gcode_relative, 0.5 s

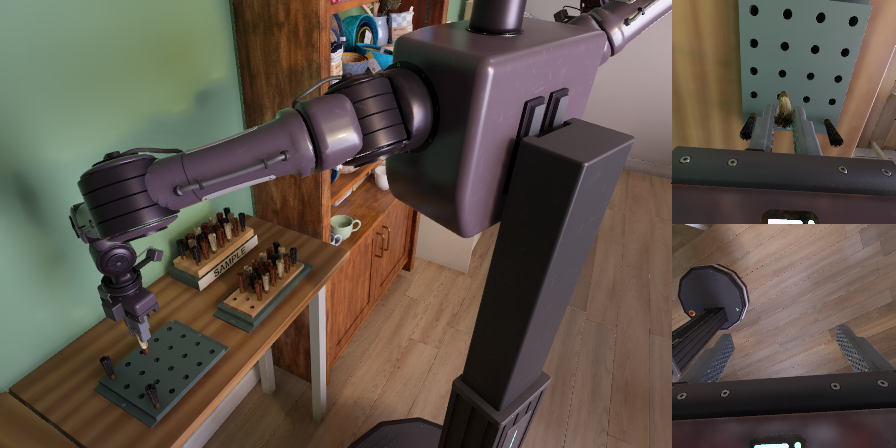R 192 -588 491, 0 0 -100, 0 -100 0, 110. L 402 521 124, 0 0 -100, -92 -39 0, 18. Base. Camera -357 597 839, 65 -51 -56, -61 -79 1

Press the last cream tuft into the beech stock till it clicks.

T1 G91 G1 X0.4 Y-0.5 Z-0.3
T2 G91 G1 X21.0 Y-116.6 Z2.4 A0.0 B0.0 C0.0 S0.0
